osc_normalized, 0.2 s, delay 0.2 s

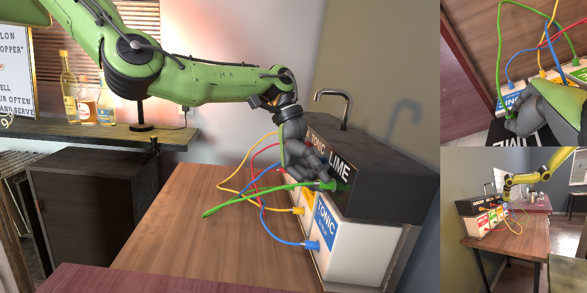R 441 -614 197, -15 -94 -32, 22 28 -93, 3, tips 18 35 123, 17 62 125, 7 46 63, -10 43 56. Base. Camera 43 -767 393, 62 70 -34, 76 -65 5

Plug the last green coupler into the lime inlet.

[-0.013, 0.015, -0.009, 0.000, 0.000, 0.000, 1.00, 0.000, 0.000, 0.000, 0.000, 0.000, 0.000, 0.000, 0.000, 0.000, 0.000, 0.000, 0.000, 0.000, 0.000, 0.000]
